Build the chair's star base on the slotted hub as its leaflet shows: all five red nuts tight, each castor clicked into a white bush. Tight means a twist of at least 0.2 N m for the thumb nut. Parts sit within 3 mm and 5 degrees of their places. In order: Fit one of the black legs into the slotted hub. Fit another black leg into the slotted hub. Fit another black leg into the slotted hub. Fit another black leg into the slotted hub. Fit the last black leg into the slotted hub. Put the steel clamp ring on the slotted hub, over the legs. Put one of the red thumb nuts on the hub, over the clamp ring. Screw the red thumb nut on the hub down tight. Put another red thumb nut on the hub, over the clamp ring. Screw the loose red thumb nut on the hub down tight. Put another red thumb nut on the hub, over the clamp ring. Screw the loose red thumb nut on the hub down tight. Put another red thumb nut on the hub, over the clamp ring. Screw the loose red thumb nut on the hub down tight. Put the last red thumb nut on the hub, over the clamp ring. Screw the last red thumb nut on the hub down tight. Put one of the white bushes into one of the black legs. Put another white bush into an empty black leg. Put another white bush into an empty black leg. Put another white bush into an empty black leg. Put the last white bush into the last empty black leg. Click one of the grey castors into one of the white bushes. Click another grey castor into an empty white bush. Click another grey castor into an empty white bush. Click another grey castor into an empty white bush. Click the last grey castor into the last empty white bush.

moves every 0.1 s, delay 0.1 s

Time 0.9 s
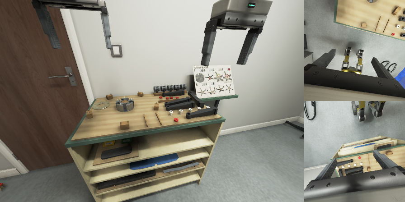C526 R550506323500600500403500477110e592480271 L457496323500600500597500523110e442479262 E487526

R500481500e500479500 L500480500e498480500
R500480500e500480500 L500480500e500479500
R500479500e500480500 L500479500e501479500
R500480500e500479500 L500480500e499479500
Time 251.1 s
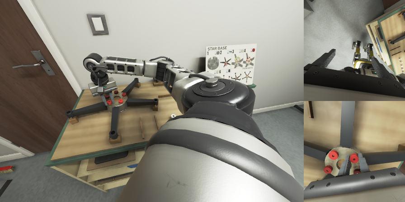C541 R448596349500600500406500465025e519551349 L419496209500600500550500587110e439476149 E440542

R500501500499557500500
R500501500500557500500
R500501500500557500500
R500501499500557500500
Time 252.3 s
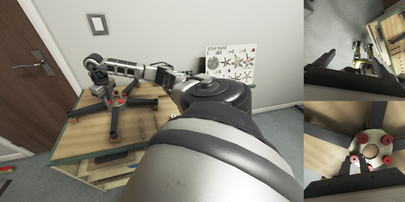C541 R448597349500600500553500585025e518555348 L419496209500600500550500587110e439476149 E440542

R499501500500558500500
R499501500500557500500
R499501501500557500500e499499500
R499501501500557500500
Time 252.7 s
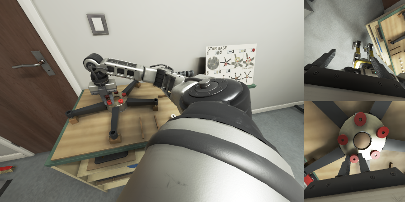C541 R448597349500600500599500514025e518558347 L419496209500600500550500587110e439476149 E440542

R499501501500557500500
R499501501500558500500
R500501501500554500500
R500501501500533500500
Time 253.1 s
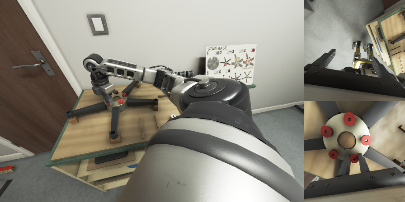C541 R447597349500600500569500427025e517559346 L419497209500600500550500587110e439476149 E440542

R500501501500508500510
R500501501500477500500
R500501500500453500500
R500500500500443500500
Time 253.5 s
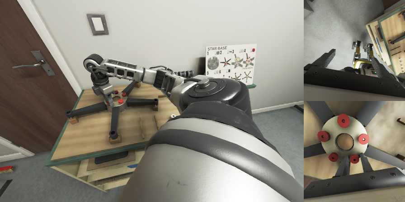C541 R448597349500600500585500448035e518559346 L419496209500600500550500587110e439476149 E440542

R500500500500441500500
R500500500500440500500
R500500500500440500500
R500499500500441500500
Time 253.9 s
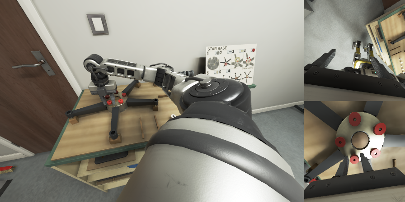C541 R448597349500600500594500534035e518556347 L419496209500600500550500587110e439476149 E440542

R500500500500441500500
R500500500500441500500
R500500500500441500500
R500500500499441500500
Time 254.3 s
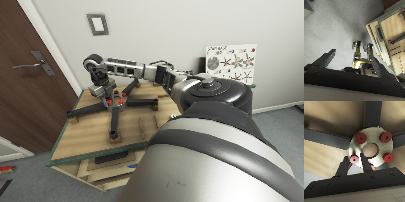C541 R448597349500600500532500595035e519554348 L419496209500600500550500587110e439476149 E440542

R500500500499441500500
R500500500500441501500
R500500500500441501500
R500500500500441500500
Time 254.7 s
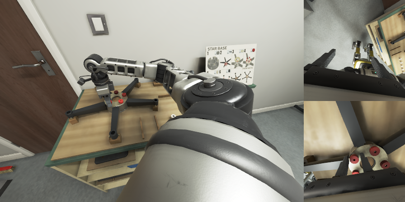C541 R448597349500600500456500590035e519552349 L419497209500600500550500587110e439476149 E440542

R500500500500441500500
R500500500500441500500
R500500500500441500500
R500500500500441500500
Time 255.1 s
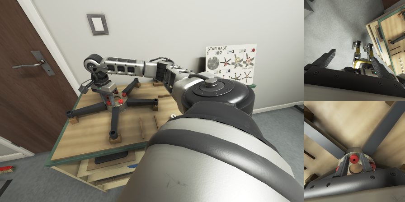C541 R448597349500600500401500511035e519550349 L419497209500600500550500587110e439476149 E440542

R500499501500441500500
R500500500500441500500
R500500500500441500500
R500500500500441500500
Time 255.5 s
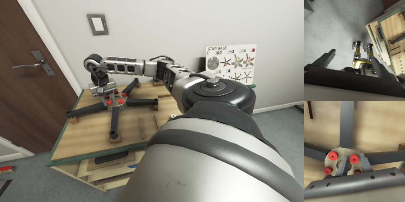C541 R448597349500600500422500438035e519549349 L419497209500600500550500587110e439476149 E440542

R500500500500445500500
R500500500500465500500
hold
hold
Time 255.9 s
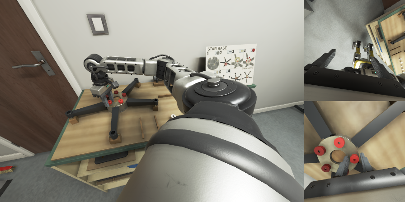C541 R448597349500600500475500403035e519548350 L419497209500600500550500587110e439476149 E440542

R500500500500500500500
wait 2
R500500500500525500465
R500500500500550500500
R500501500500559500500
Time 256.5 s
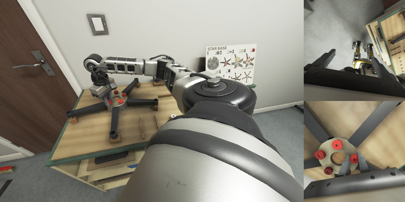C541 R448597349500600500442500418023e519549349 L419497209500600500550500587110e439476149 E440542

R500500500500559500500
R500500500500559500500
R500501500500559500500
R500501500500559500500
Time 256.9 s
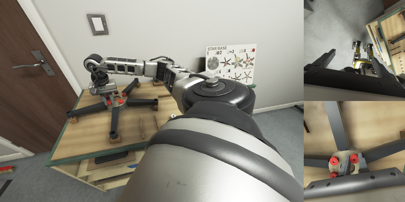C541 R448597349500600500401500483023e519550349 L419497209500600500550500587110e439476149 E440542

R500501500500559500500
R500501500500559500500
R500501500500559500500
R500501500500560500500
